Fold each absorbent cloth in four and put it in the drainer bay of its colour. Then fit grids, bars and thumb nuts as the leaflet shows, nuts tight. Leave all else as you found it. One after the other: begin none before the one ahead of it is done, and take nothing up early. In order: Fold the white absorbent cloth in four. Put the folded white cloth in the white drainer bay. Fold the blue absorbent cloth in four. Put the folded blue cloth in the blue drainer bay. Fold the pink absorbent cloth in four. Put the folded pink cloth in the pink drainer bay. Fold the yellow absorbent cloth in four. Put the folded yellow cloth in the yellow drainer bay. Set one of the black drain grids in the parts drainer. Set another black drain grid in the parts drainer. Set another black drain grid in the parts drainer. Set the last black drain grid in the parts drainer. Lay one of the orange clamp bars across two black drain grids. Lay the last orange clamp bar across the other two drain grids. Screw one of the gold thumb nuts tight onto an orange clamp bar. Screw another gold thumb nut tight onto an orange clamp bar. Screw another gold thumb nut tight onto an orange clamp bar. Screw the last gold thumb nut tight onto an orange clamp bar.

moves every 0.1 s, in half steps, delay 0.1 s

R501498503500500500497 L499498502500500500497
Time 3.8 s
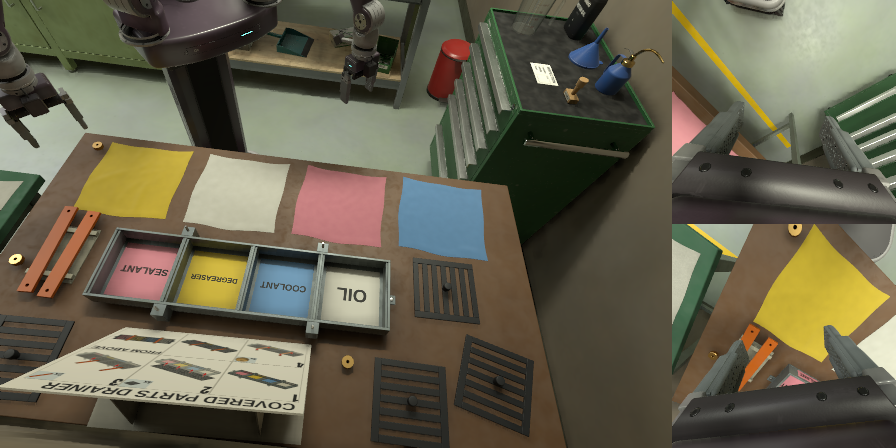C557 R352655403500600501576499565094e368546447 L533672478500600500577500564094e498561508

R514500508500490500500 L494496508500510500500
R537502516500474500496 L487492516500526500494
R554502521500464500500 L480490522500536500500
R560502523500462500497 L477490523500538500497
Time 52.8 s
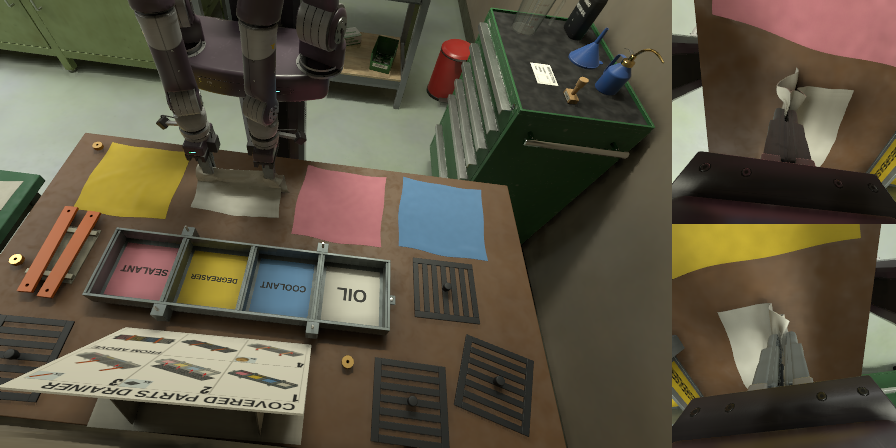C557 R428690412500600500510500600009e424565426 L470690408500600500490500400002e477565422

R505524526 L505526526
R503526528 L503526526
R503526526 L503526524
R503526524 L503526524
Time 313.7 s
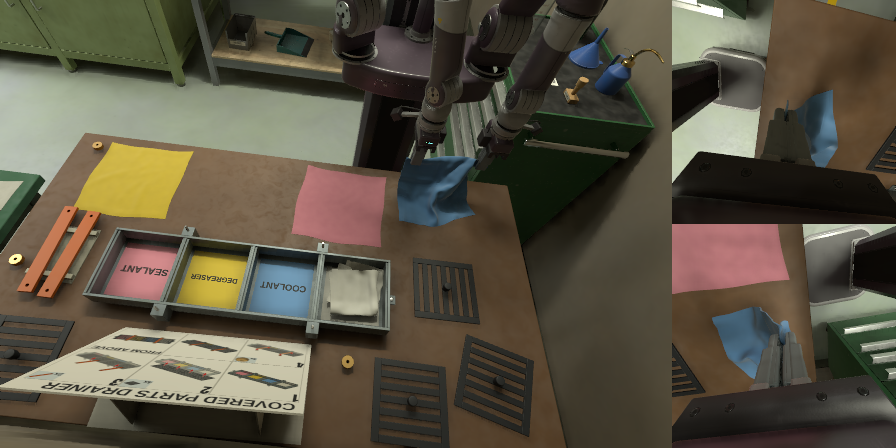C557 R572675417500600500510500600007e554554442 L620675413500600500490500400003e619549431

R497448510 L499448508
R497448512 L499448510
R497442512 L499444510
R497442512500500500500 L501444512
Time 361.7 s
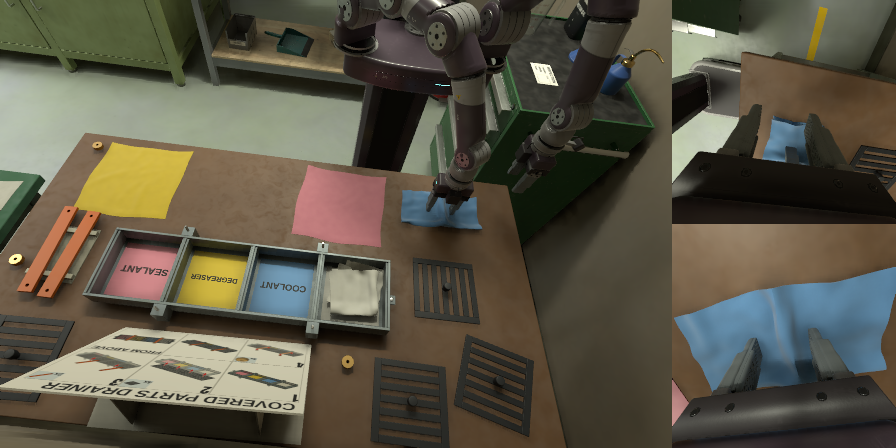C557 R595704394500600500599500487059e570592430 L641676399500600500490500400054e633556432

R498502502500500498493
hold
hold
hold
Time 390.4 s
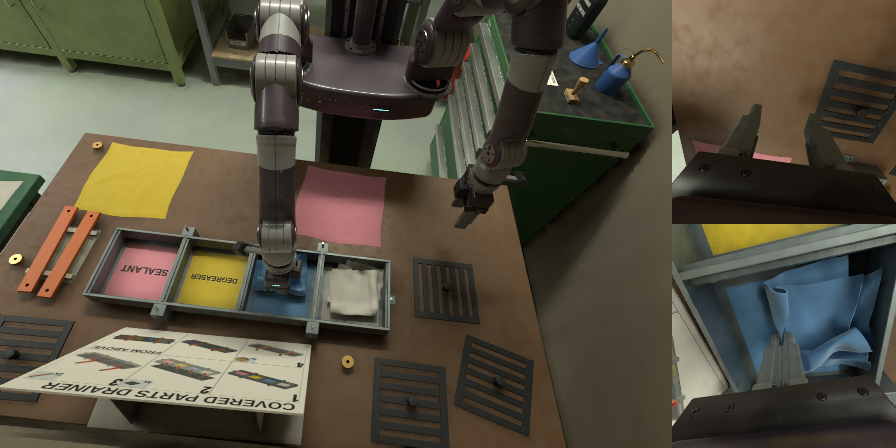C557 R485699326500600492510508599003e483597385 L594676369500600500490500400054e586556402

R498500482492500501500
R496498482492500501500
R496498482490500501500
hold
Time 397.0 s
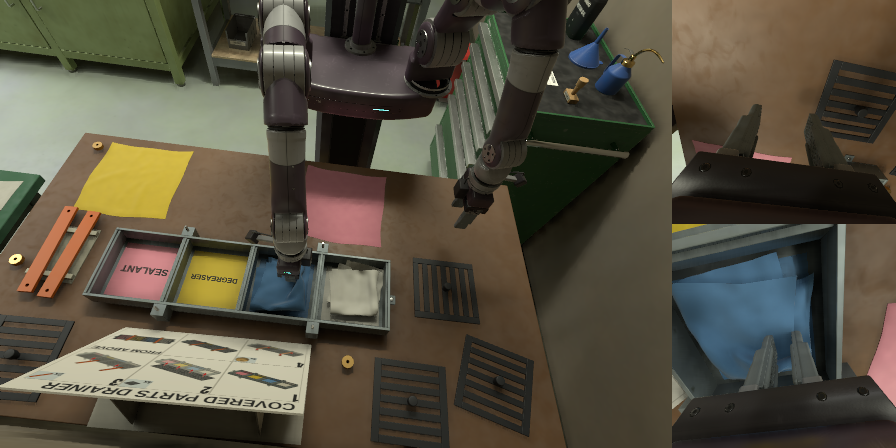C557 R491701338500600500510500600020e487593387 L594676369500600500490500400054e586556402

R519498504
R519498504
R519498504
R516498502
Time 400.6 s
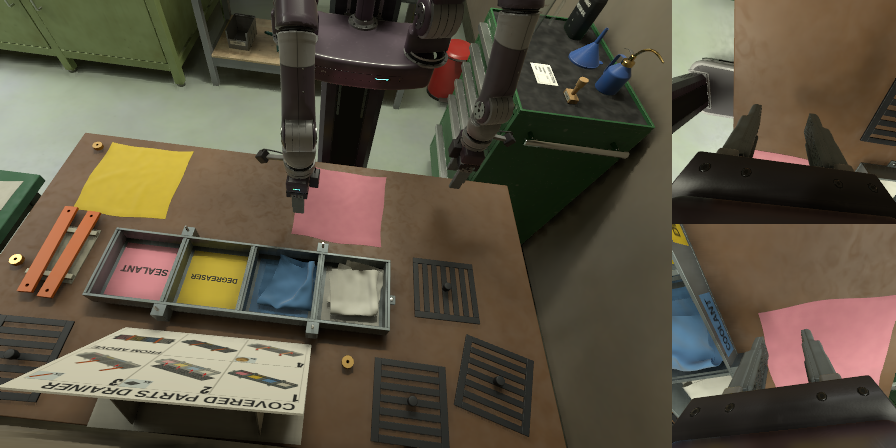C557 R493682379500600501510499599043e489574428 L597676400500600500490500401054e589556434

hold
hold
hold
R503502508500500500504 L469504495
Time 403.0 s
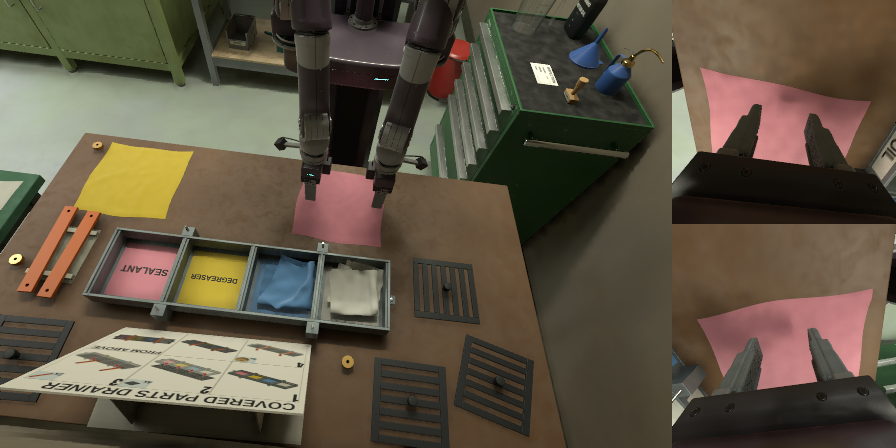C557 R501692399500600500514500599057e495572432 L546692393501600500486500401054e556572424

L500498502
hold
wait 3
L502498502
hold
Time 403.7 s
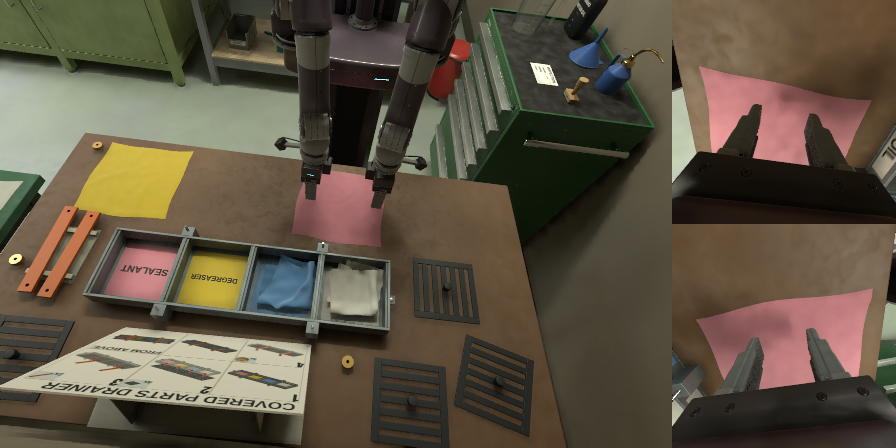C557 R501692399500600501514500599054e495572432 L546692393500600500486500401054e556572424

hold
hold
R498514502 L498514500500502500500
R496528500 L494528499
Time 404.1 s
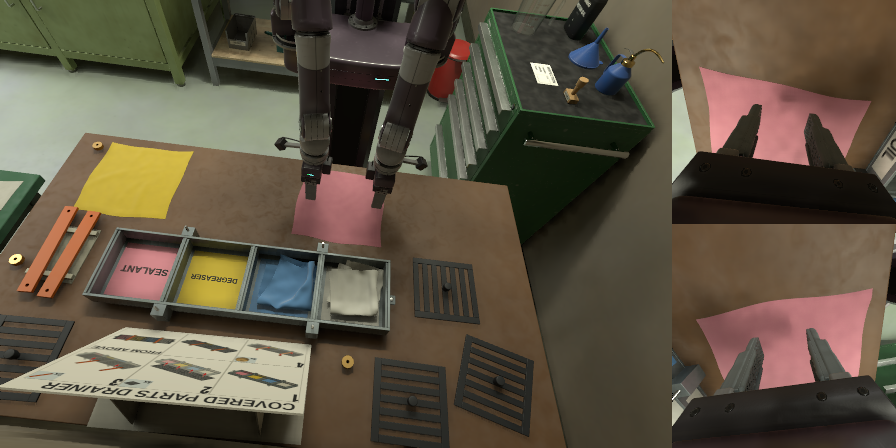C557 R501693400500600500514500599054e495573431 L546693393500600500486500401054e556572423

R496534500500502500500 L494534497
R496530498 L494530497
R498526500 L496526500
R498522502 L498520502500502500500
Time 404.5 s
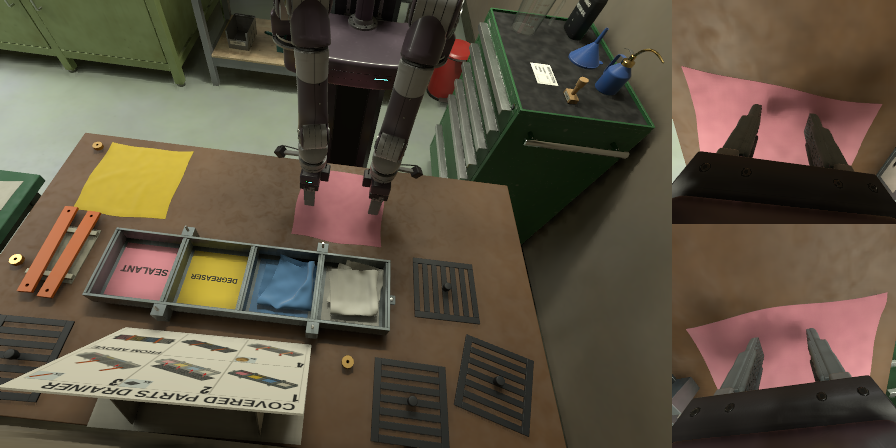C557 R500700399500600501515499599054e495579429 L545700392501600500485500401054e554578421

R498516504498502500500 L500516500
R500514502 L500514500
R500510500 L500512502
R500508500 L500508502
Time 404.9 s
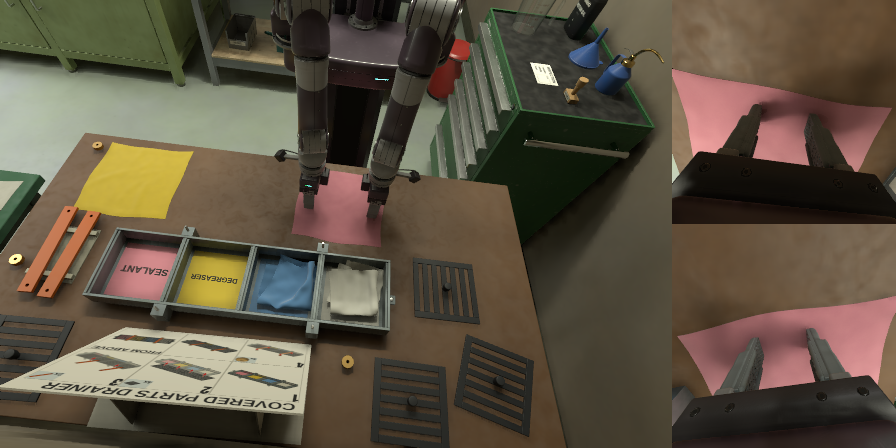C557 R500703399500600500516500599054e495582428 L545703392501600500484500401054e554581420

L500504502
R500502502
hold
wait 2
R500502502500500500492 L500502502500500502492
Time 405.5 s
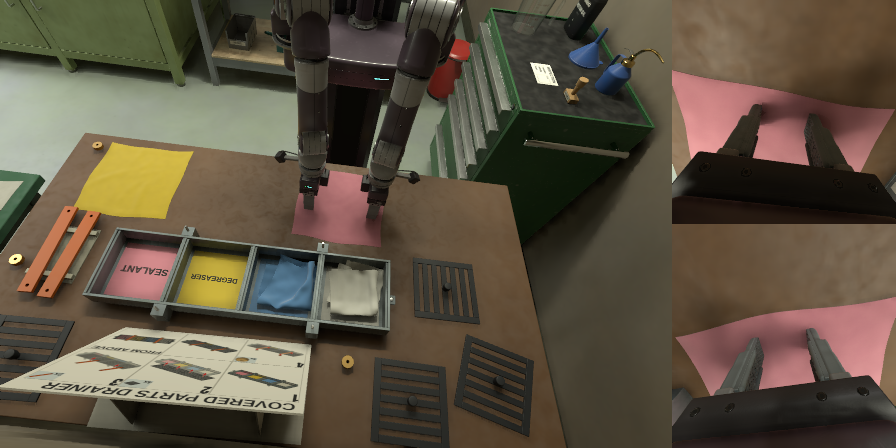C557 R500704399500600500516500599054e495582427 L545704392501600500484500401054e554582419

hold
L500502502500500500500
hold
hold
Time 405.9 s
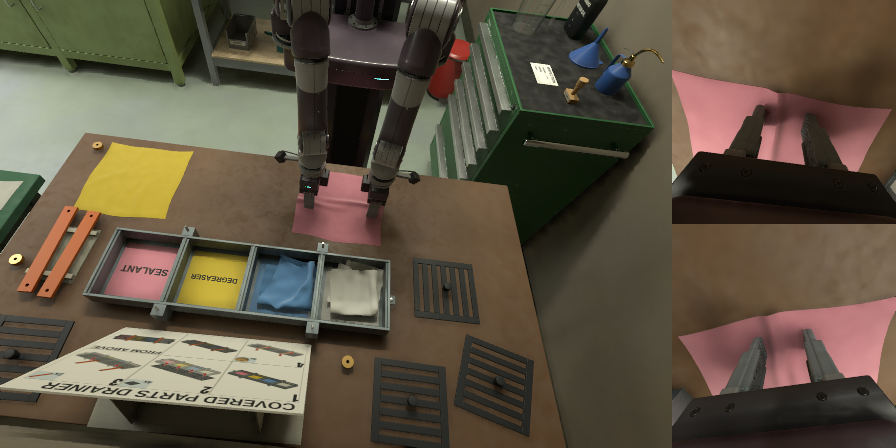C557 R500704399500600501516499599047e495582427 L545704392500600500484500401046e554582419

hold
R500502502498500500493 L500502502500500500493
hold
hold
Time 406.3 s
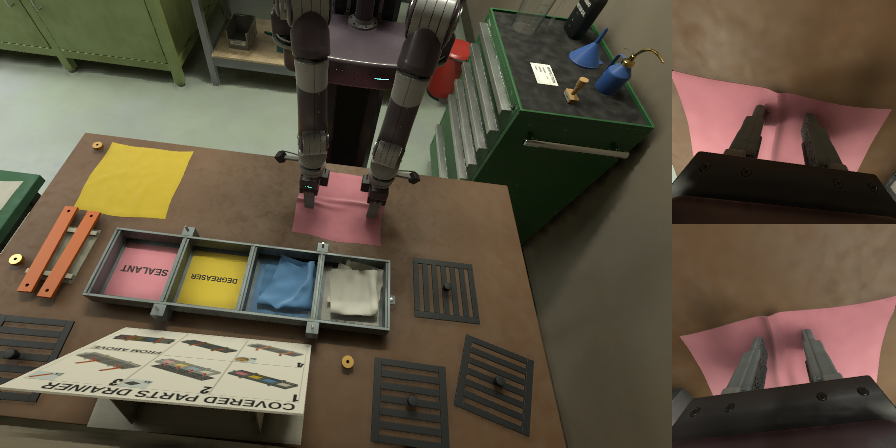C557 R500704399500600500516500599040e495582427 L545704392500600500484500401040e554582419

hold
R500502502500500500493 L500502504500500500493
hold
hold
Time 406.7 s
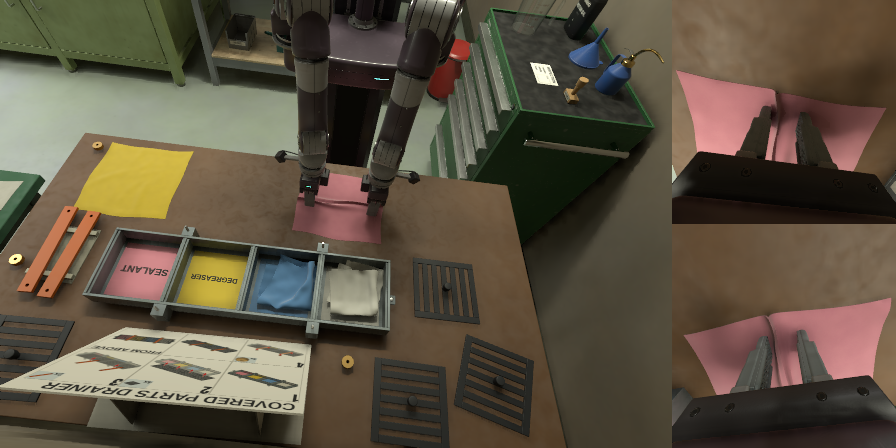C557 R500704399500600500516500599033e495582427 L545704392500600500484500401033e554582420

hold
R500502500500500500493 L500502502500500500494
hold
hold
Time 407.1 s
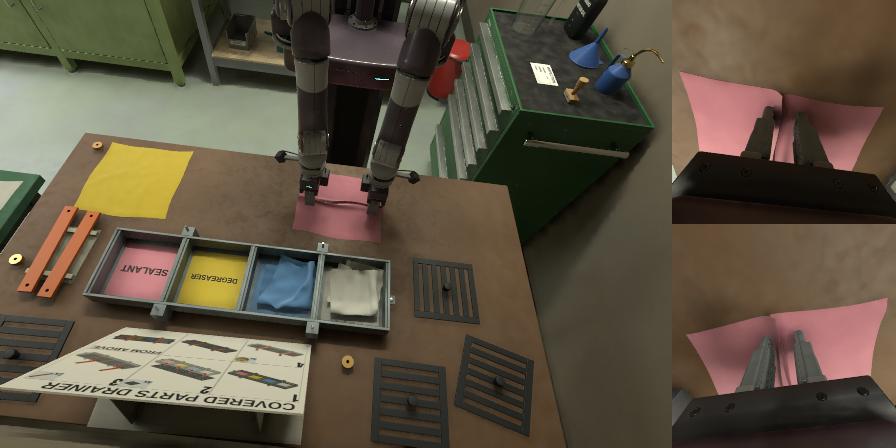C557 R500704399500600501516499599026e495582427 L545704392500600500484500401027e554582420

hold
R500502502498500500493 L500502502500500500492
hold
hold
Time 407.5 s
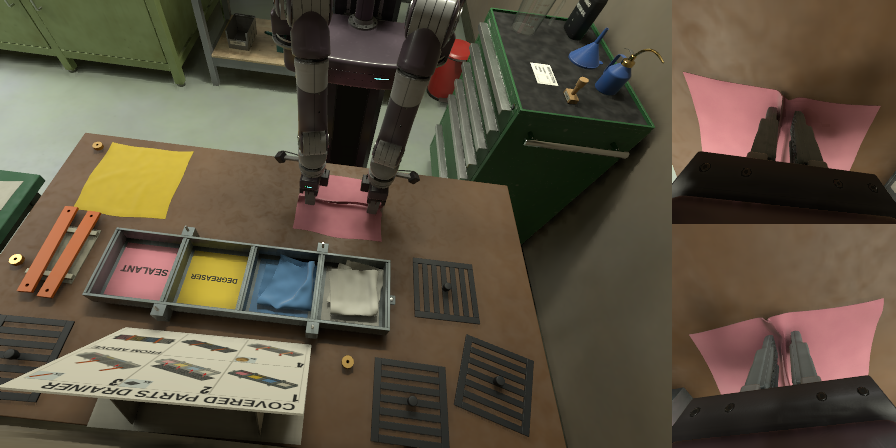C557 R500704399500600500516500599019e495582427 L545704392500600500484500401019e554582420

hold
R500504502500500500494 L500502502500500500493
hold
hold
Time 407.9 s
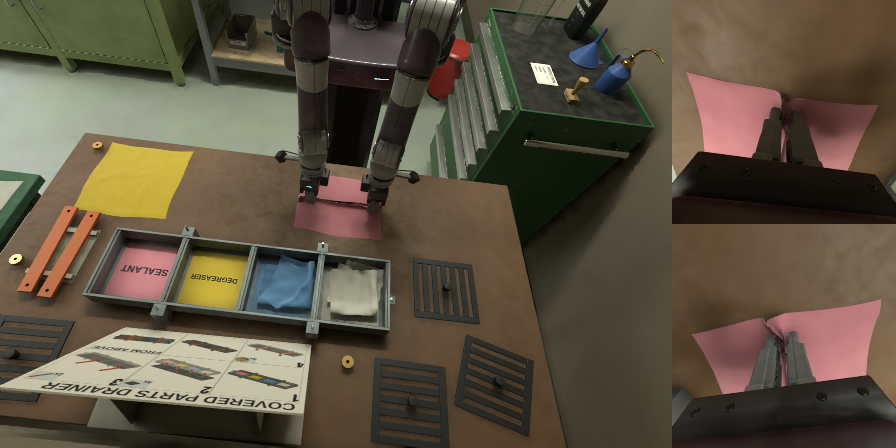C557 R500704399500600500515500599013e495582427 L545704392500600500484500401013e554582420

hold
R500504502500500498495 L500504502500500500495
hold
R498504502500500500500
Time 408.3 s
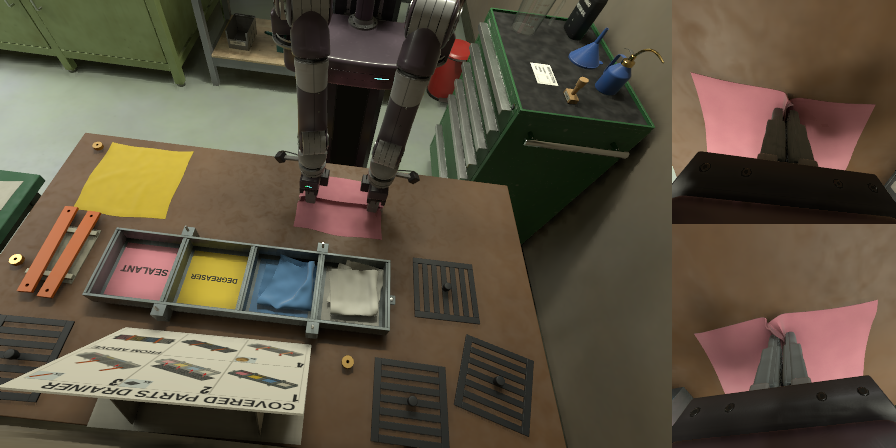C557 R500704399500600500515500599007e495582427 L545704392500600500484500401006e554582420

hold
R500504502500500500495 L500504502500500500495
hold
hold
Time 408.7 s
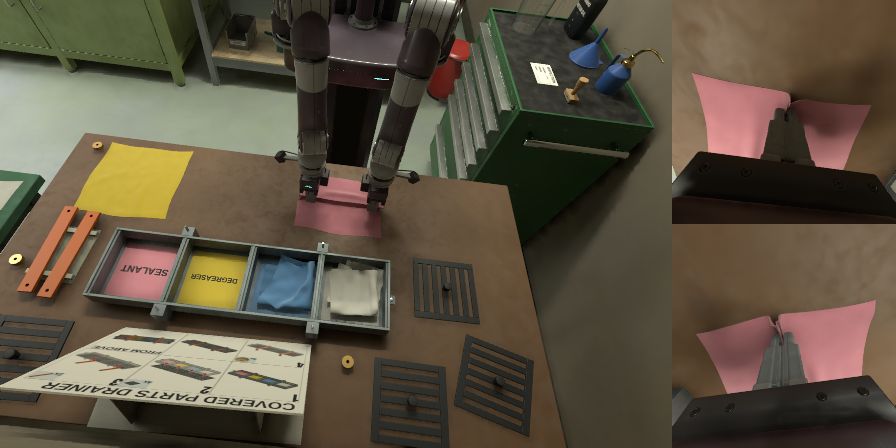C557 R500704399500600500515500599003e495582427 L545704392501600499484500401003e554582420

hold
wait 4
R500496502 L502496502
R500488502 L502488502
R500480502 L500478502
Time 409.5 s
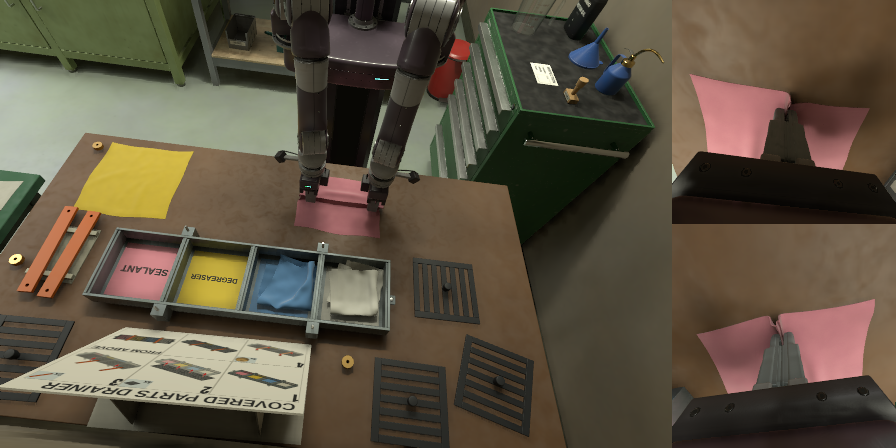C557 R500703399500600500515500599003e495581428 L545703392500600500484500401003e554581420

R498472504 L501470506
R498462504500498500500 L501462506500498500500
R500456502500496500500 L500456504502496500500
R500448500500494500500 L502448504502494500500
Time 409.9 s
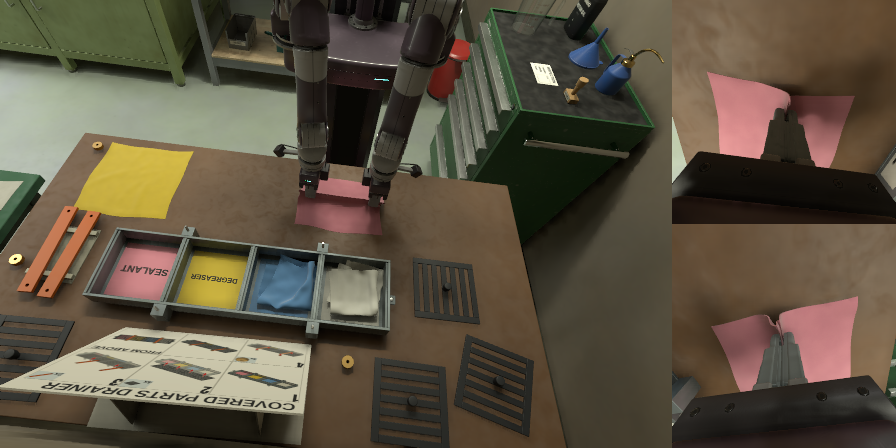C557 R500696399500600500514500599003e494575430 L545696392500600500486500401003e555575423

R498444502500494502500 L503444506500494500500
R498444502500494502500 L503446506500494500500
R500446502 L503446508
R498450504502498500500 L503450510
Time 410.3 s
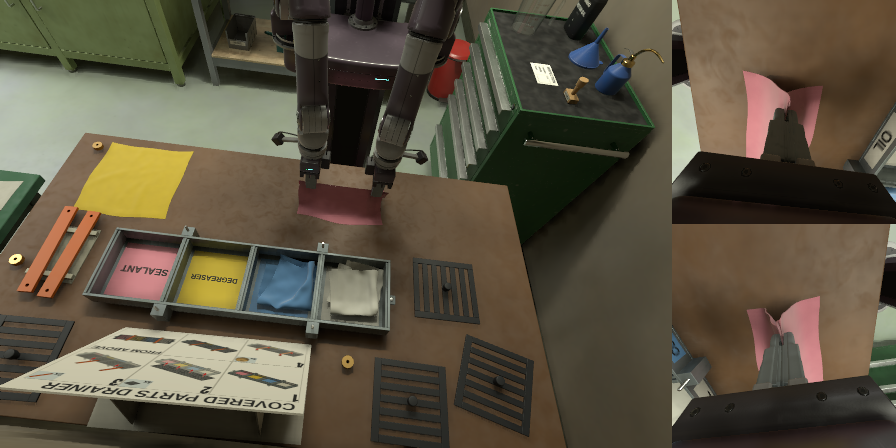C557 R500684399500600500510500599003e494567435 L545684393500600500489500401003e557566427

R499454508 L503452514
R500458514 L504456518
R500460516 L504460520
R500466520 L505468524
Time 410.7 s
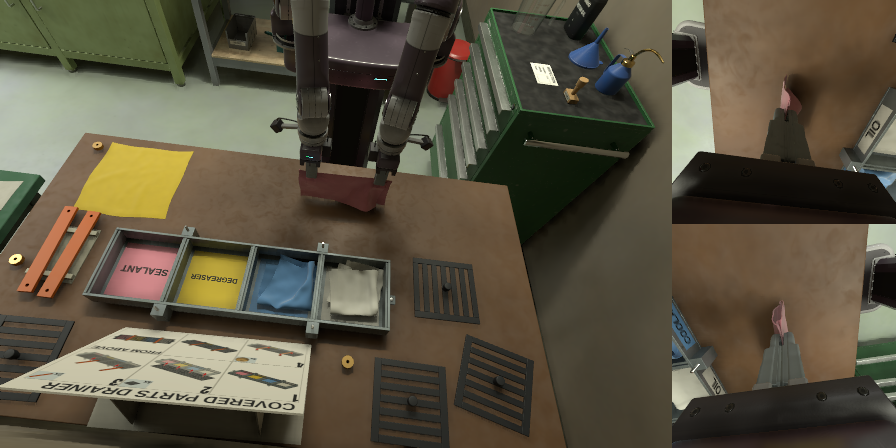C557 R500675401501600500510500599003e493560440 L545675396500600500490500401003e559559433

R500474522 L505476528
R501484530 L506484534
R502492536 L506492540
R503496546 L507496548
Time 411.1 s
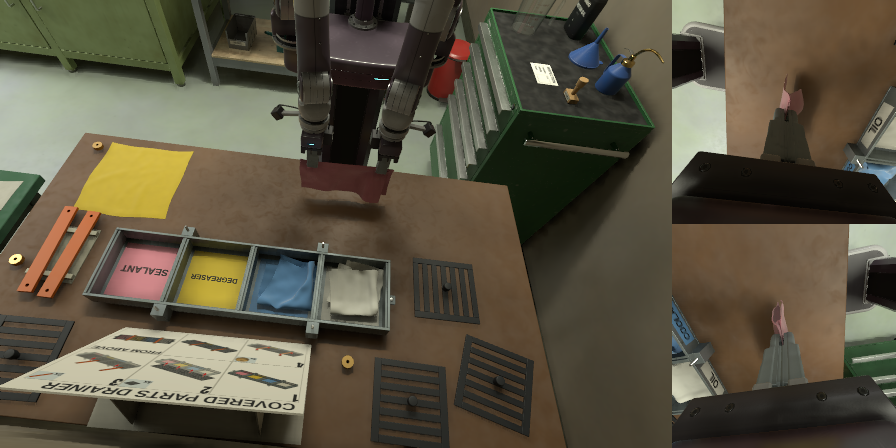C557 R500671406501600500510500600003e493556445 L546671402500600500490500401003e560554438

R504496556 L508496555
R505496562 L509496561
R505498566 L511498565
R507500564 L511498563
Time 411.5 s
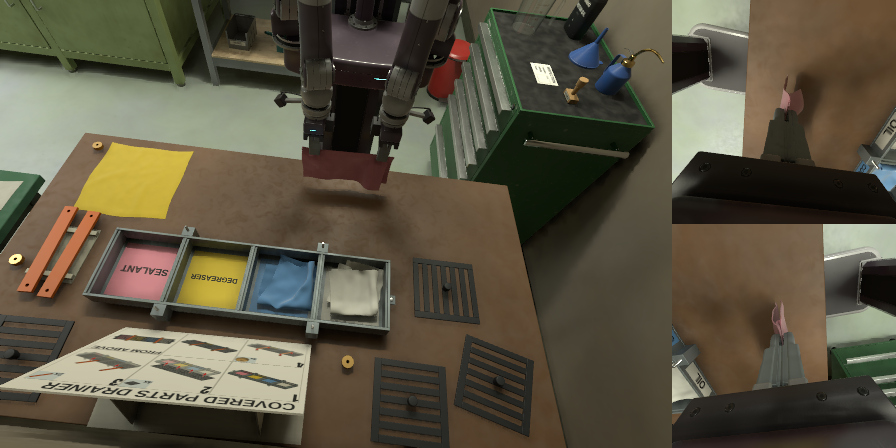C557 R501671418500600500510500599003e494552451 L547671414500600499490499401003e560551444

R507500562 L509500561
R504502560 L508502559
R504504558 L508504557
R504506558 L508506557502498500500
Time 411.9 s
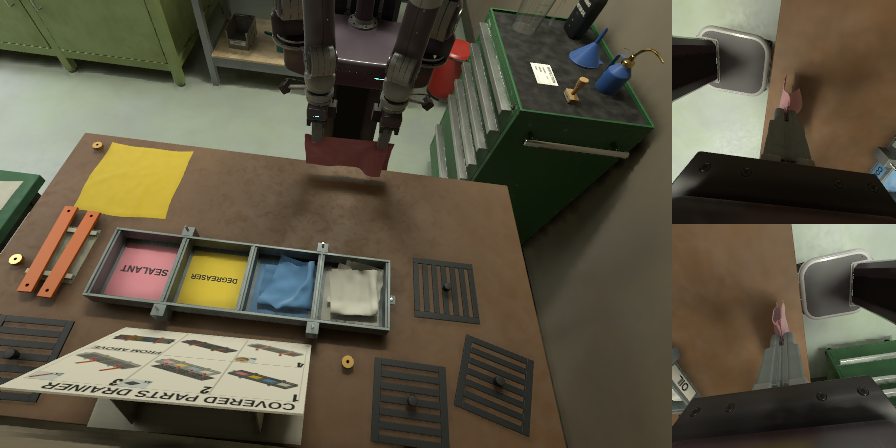C557 R503671430500600500510500599003e495549457 L548671426500600499490499401003e560548450

R504508558 L508508557
R503510550 L507510550
R504512540 L506512538
R501516528 L505516526
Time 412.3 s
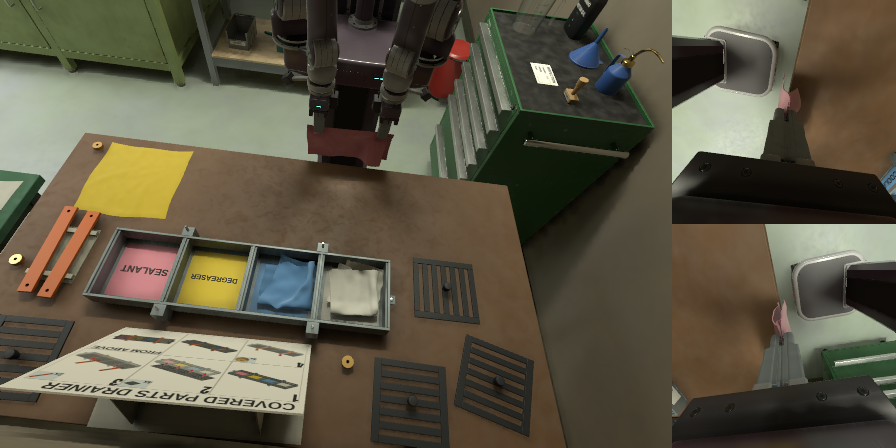C557 R504673440500600500510500599003e496549460 L549673436500600500491500400003e559548453

R500520518 L504520520
R500524514 L504524516
R500530514 L503528512
R501534510 L503532510
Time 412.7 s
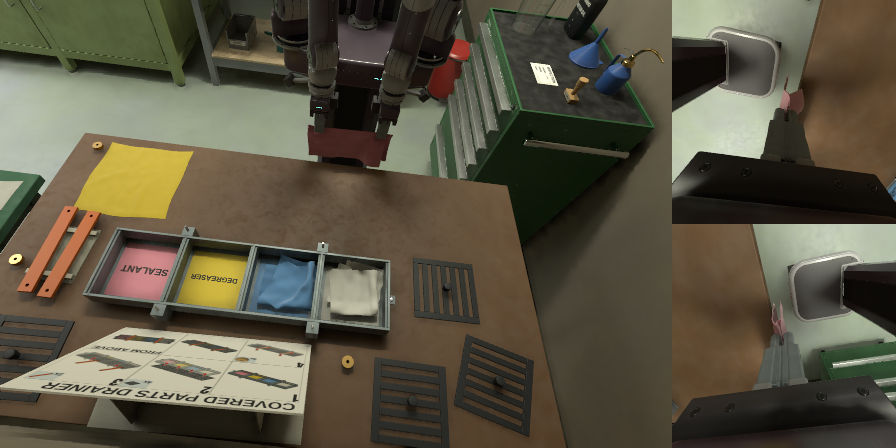C557 R504678443500600500510500599003e498552458 L550678439500600500490500400003e557551450

R501536510 L503536510
R499534506 L503534508
R498532504 L502532504
R498530500 L502532500
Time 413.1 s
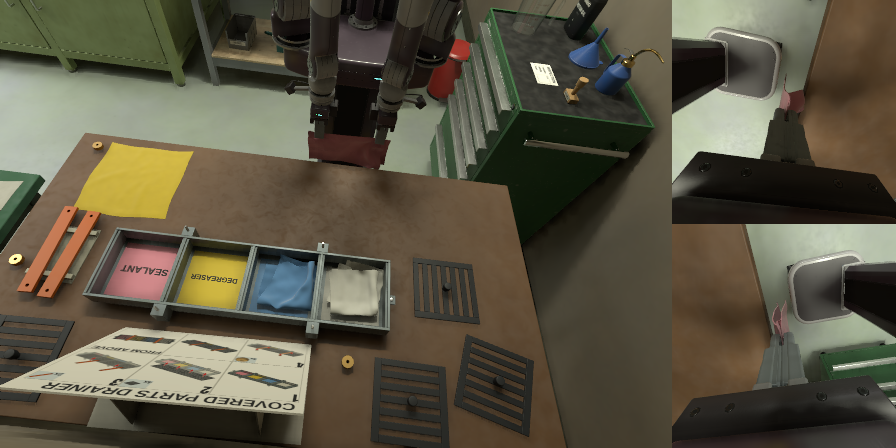C557 R504685444500600500510500599003e501558452 L550685440500600500490500400003e554557447

R498530496 L502532496500500500500
R497530488 L501530488
R496530482 L500530482
R495528476 L500528478
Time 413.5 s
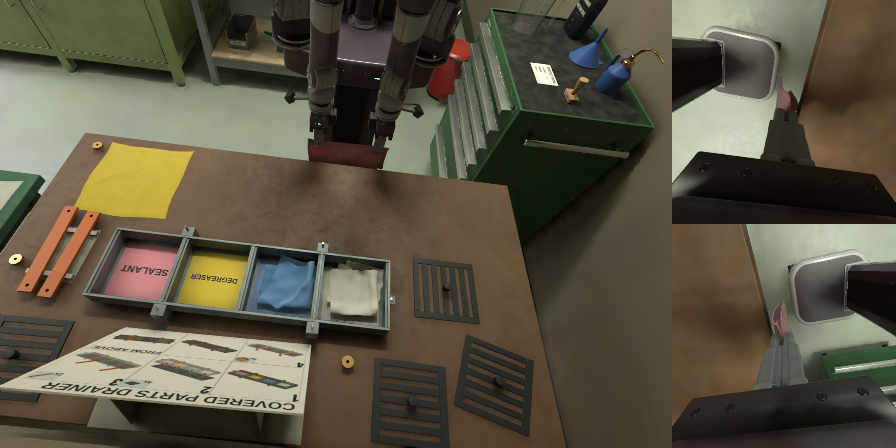C557 R504691442500600500510500600003e501564447 L550691437500600500490500400003e553564442

R495524472 L497526474
R495522472 L497522472
R495518472 L499518472
R495512470 L499512470
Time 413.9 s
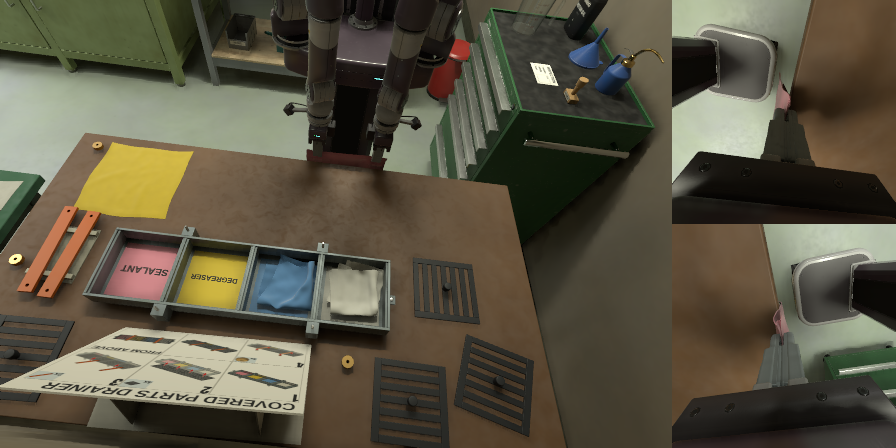C557 R503696435500600500510500600003e501569443 L549696431500600500490500400003e552568437

R495508468 L499510468
R494508466 L496508466
R494506462 L496506464e502510478
R494506460e495506490 L496504460e501508474
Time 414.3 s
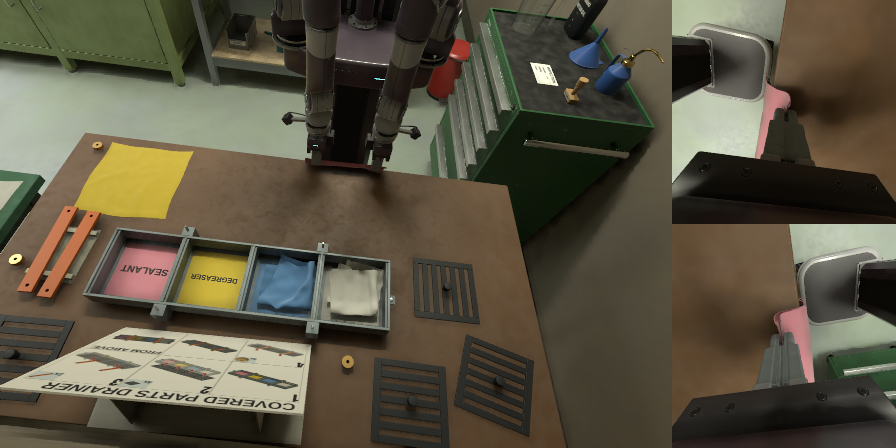C557 R502698428500600501510499599003e499571439 L548698424500600500490500400003e552571433

R494506458 L498504458e504510479
R493504456 L497504458
R493502456 L497504456
R494502458 L497504456
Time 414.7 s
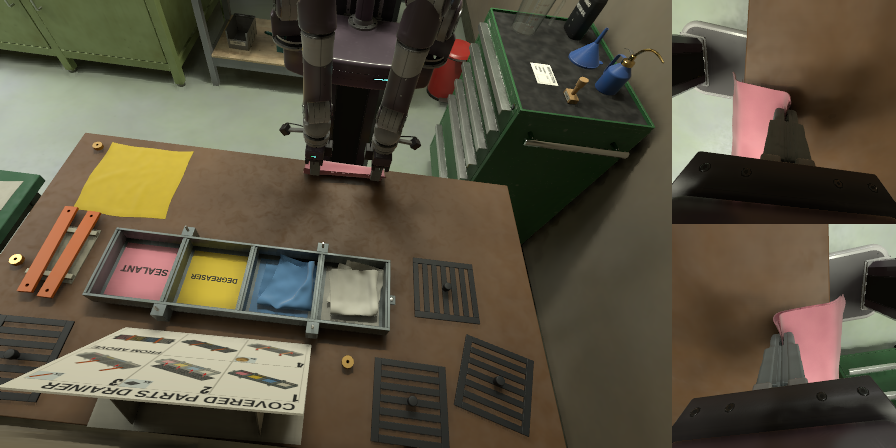C557 R502699419500600501510499600003e497574437 L547699414500600500490500400003e554573429

R494504458 L498504460
R494504460 L496502460
R494502462 L496502460
R494502462 L498504462
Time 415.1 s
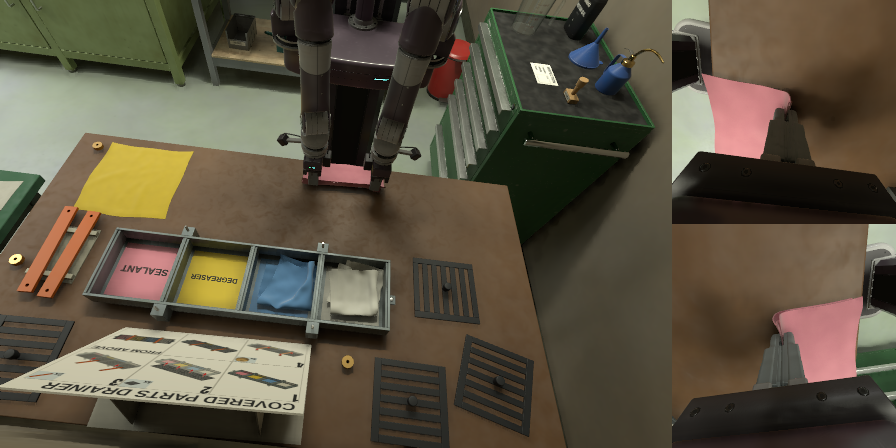C557 R501700410500600501510499599003e496576434 L546700406500600501490501400003e554575426

R494502462 L498502462
R494502462 L498502464
R494502464 L498502462
R494502464 L498502464
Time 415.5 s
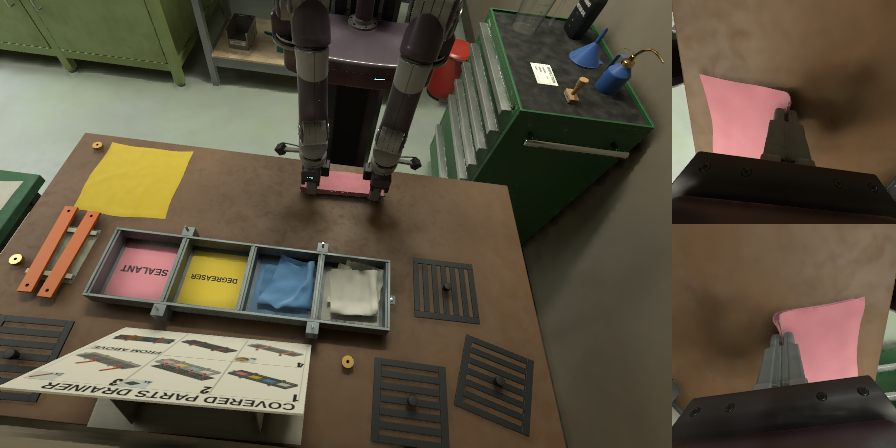C557 R500701402500600501510499599003e495579431 L546700398500600500491500400003e555578423

R494502464 L498502464
R494500462 L496502462
R494500466 L498502466
R496500480 L500500480
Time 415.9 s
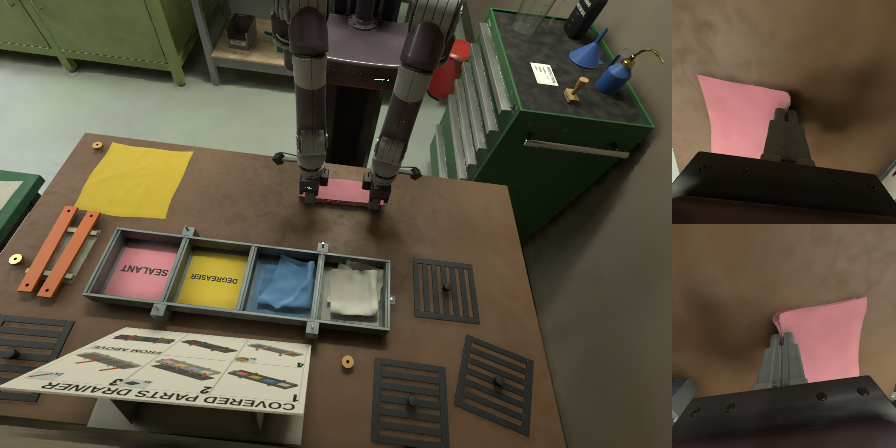C557 R499701395500600501510499599003e494582428 L545701390500600500490500400003e555581421

R497500494 L501500494
hold
hold
hold
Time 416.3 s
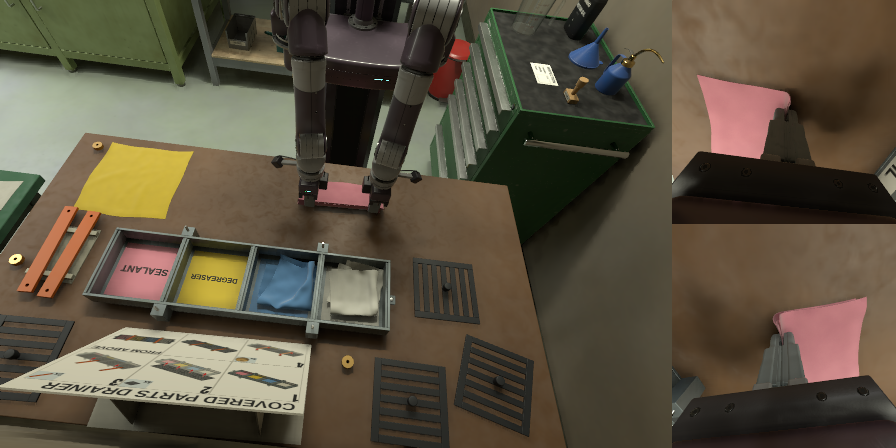C557 R499701394500600500510500599003e494582428 L545701389500600500490500400003e555581420

R498500500500500502515 L502500500500500500515
R498500498500500502519 L502500500500500500520
L500498498
R500498496 L500498496
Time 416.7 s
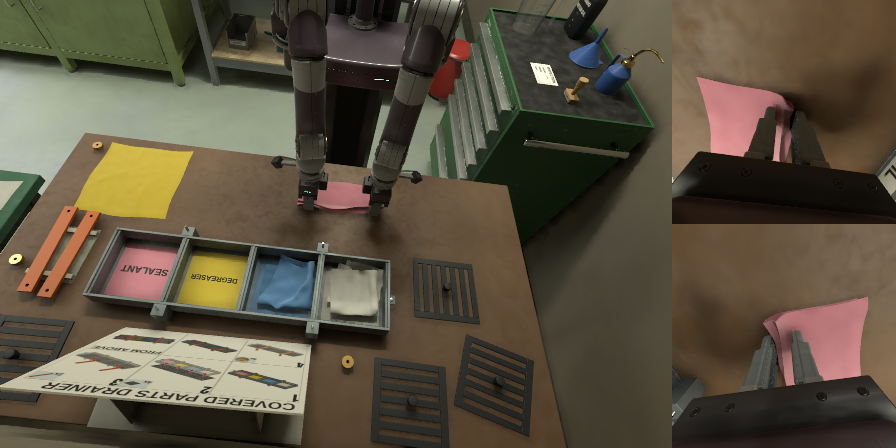C557 R499701393500600501510499599022e494583428 L545701389500600500491500400023e556581420

R499498492 L499498492
R499498488 L499498488
R498498484 L498498484
R498498482500500500503 L498498480500500500503
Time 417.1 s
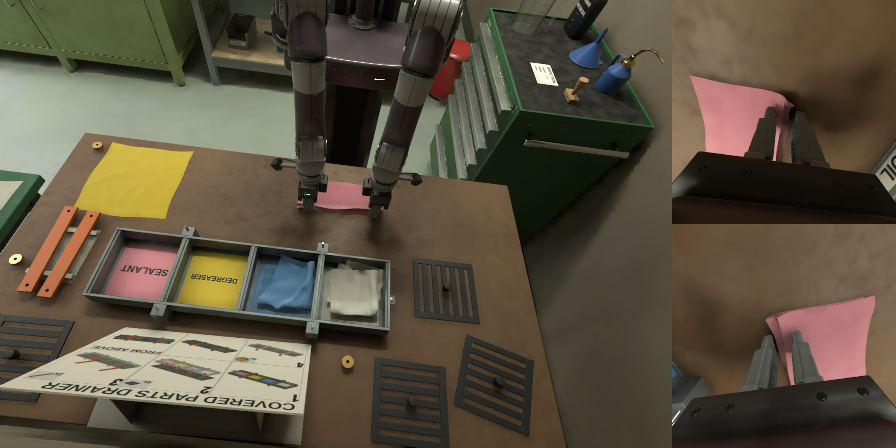C557 R499701390500600501510499600022e493584427 L545701386500600500490500400023e556582419

R498498480 L498498480
R498498482 L498498482
R499496486 L499498486
R499496492498500500507 L499496492498500500506
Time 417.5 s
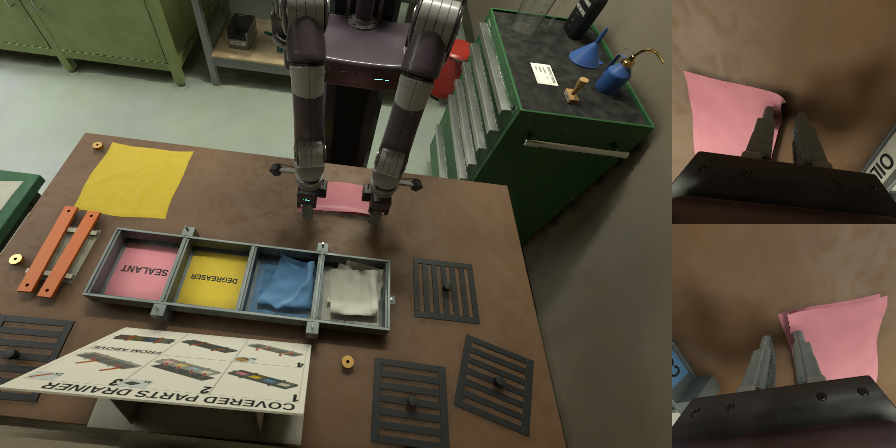C557 R498701387500600501510499599025e493585425 L544701382500600501490501400026e556584418

R500486496 L500488498
R500476502498500500506 L500478502500500500506
R500468504 L500468504
R501466506500502500503 L501462506500500500503
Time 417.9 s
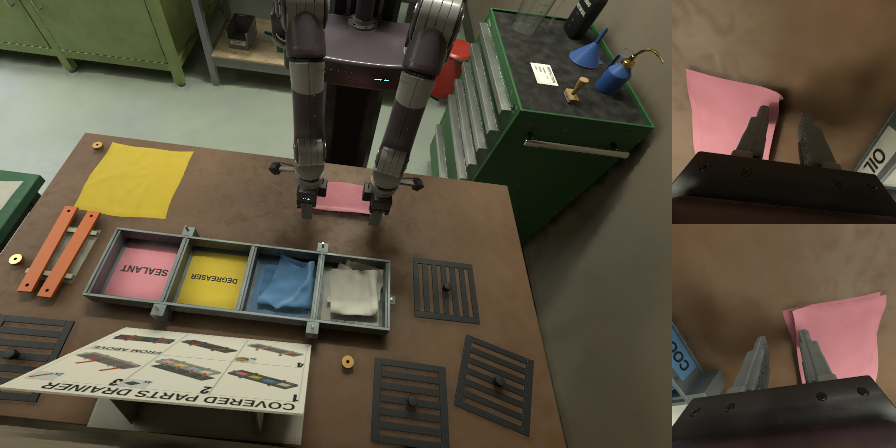C557 R498697386500600500510500600038e493582427 L544697381500600500490500400038e556581419

R501468508502514500500 L507464509
R505470508500528500504 L515466512500500500504
R509472511500534500500 L528468517
R512474515500536500504 L541466522500500498503
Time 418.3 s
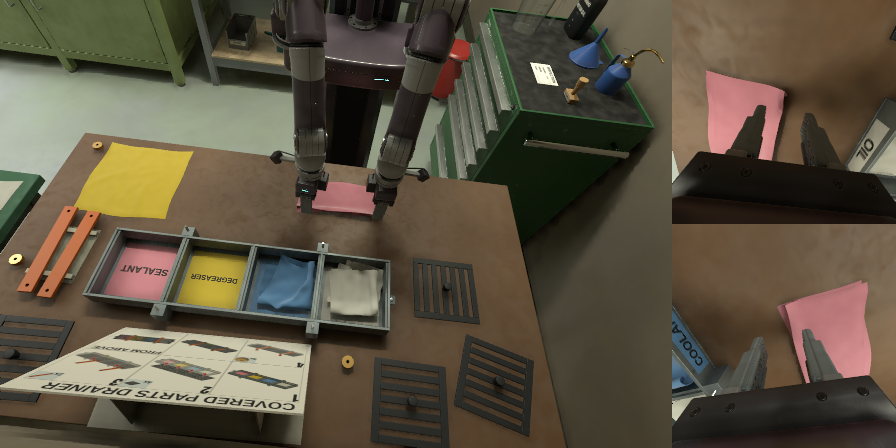C557 R499691387500600500526500597045e493577429 L547690384500600500490500400045e559574422

R516474516500536498500 L551466529
R518476518500536498504 L556466532500500500503
R518480518502536500500 L556470532
R520482516502536500503 L554472532502500500504
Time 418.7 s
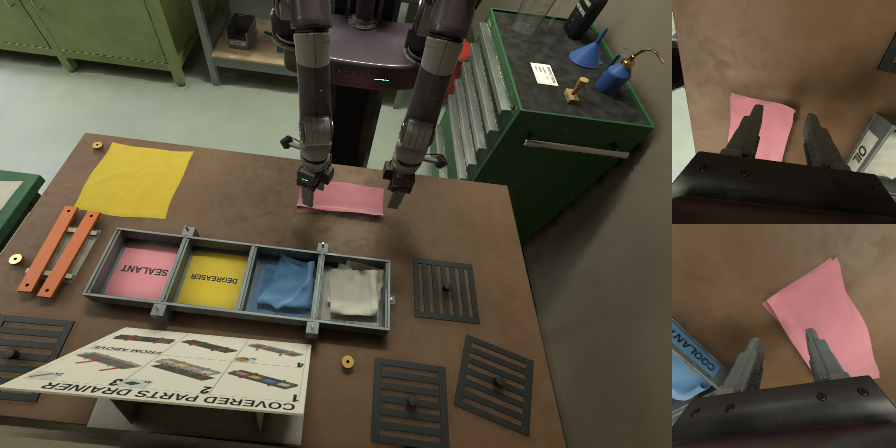C557 R502686391500600500551500586053e495572432 L558683390500600499490499400051e566566427

R520488516500536500500 L549476529
R520492516500536500500 L543478528
R518494514500536500500 L535482526500500498500
R517496512500536498504 L529484523
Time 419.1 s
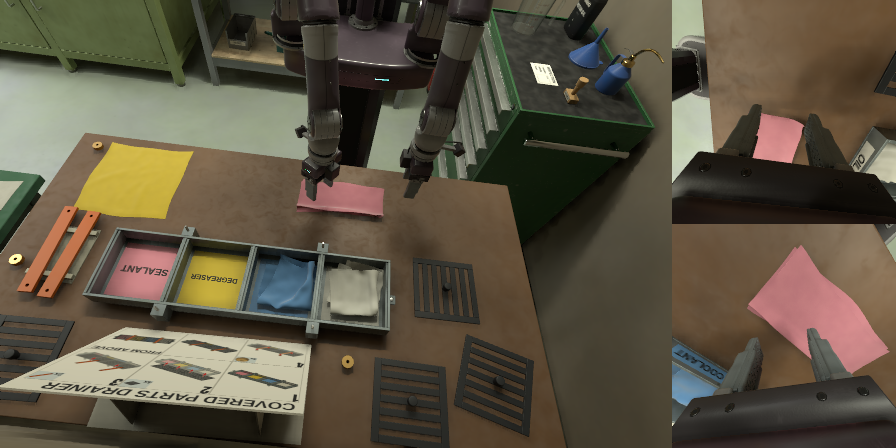C557 R506684393499600500572500570056e497570434 L567679395500600500490500400055e571560431

R517498510500534498500 L525486524
R519498510500534500500 L525488523
R521498510500534500500 L524488522
R521498510500536498504 L522488522
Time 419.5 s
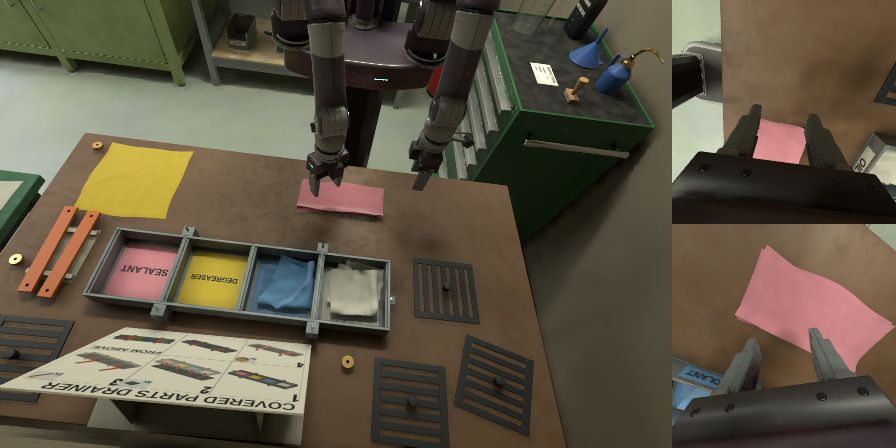C557 R511684395500600500587500549060e500570435 L573676399500600500490500400055e575557434

R521498510500536498500 L520488522
R523500510500534500500 L520490520
R523500508500534500500 L518490520
R523498508500534498504 L516490520
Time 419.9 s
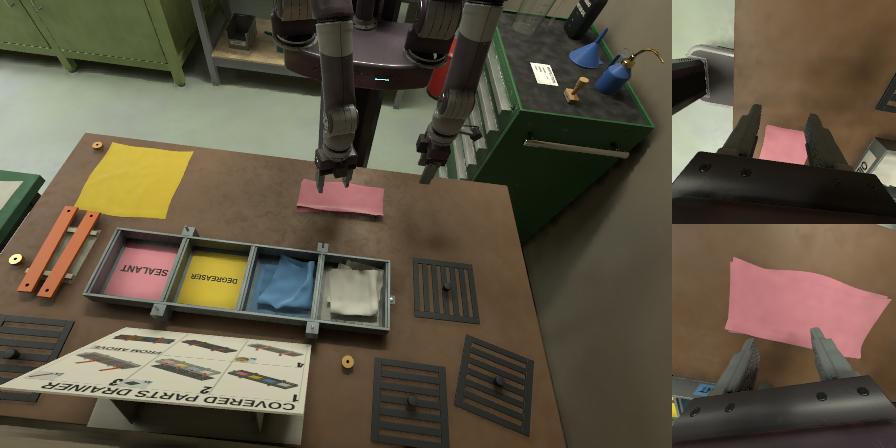C557 R515685397500600500597500525064e503570436 L577674403500600500490500400055e577555437

R523498508500536498500 L514492519
R523498508500536500500 L512494519
R525498507500534500500 L510496517
R525498505500532498500 L508496515
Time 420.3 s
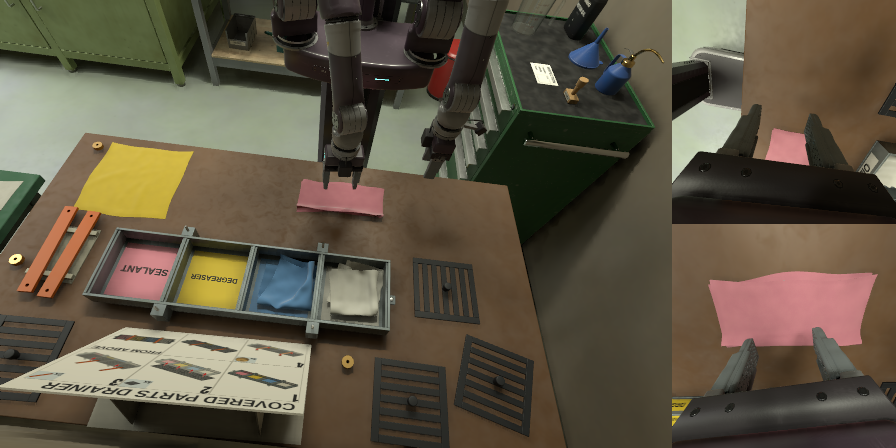C557 R521684398500600500600500499068e506570437 L580673407500600500490500400055e579553439

R515498504500520498500 L505498512
R504498504500508500505
R498498502500500500500
R498498502500498500496
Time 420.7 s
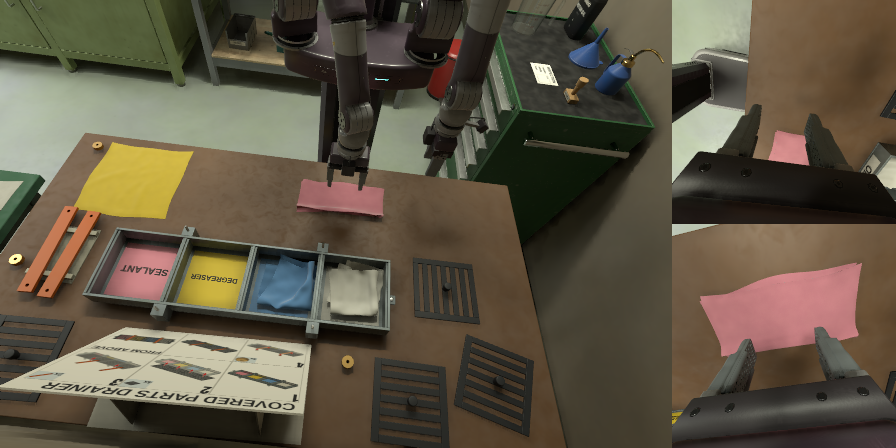C557 R523684398500600500600500490073e507570437 L581673408500600500490500400055e579553440

hold
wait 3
L498498502
L496498502
hold
